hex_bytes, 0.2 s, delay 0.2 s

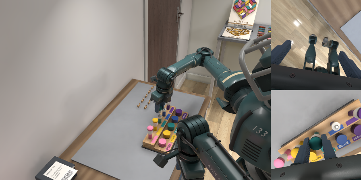R 100 780 981, -10 99 10, 72 0 69, 27. L 127 626 442, 0 100 0, -12 0 99, 110. Base. Camera 913, -1 56 83, 100 3 0

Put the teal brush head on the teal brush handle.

7FE7FF7FB800800800FCC800800800800800800000800800800
